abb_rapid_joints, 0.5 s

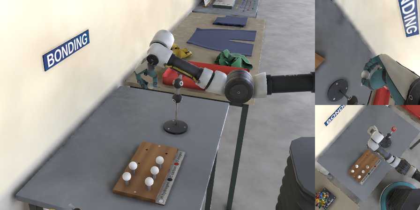R joints 76 1 41 -22 -88 -3, 692 -322 230, -24 -33 -91, 96 -20 -18, 22, tips 16 28 124, 24 64 125, 7 65 125, -10 42 56, -22 41 51. Torso joints 307. Base. Camera 431 910 823, 16 -86 -48, -98 -19 2
MoveAbsJ [75.8,1.0,40.9,-22.0,-87.6,-2.5], vmax, fine, tool0;
g_MoveTo 21.9;
Set_thumb [15.8,27.7,124.3];
Set_index [24.3,64.2,125.4];
Set_middle [6.7,65.0,125.2];
Set_ring [-10.0,42.2,56.0];
Set_little [-21.7,41.3,50.8];
Set_torso [306.8];
Set_base [0.0,0.0,0.0];

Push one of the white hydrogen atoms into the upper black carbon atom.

MoveAbsJ [73.9,1.7,47.0,-28.1,-95.4,-6.2], vmax, fine, tool0;
g_MoveTo 7.3;
Set_thumb [17.2,41.7,120.3];
Set_index [23.2,58.1,123.1];
Set_middle [6.4,58.0,122.5];
Set_ring [-10.5,41.7,56.6];
Set_little [-21.3,41.3,50.7];
Set_base [0.0,0.1,0.0];
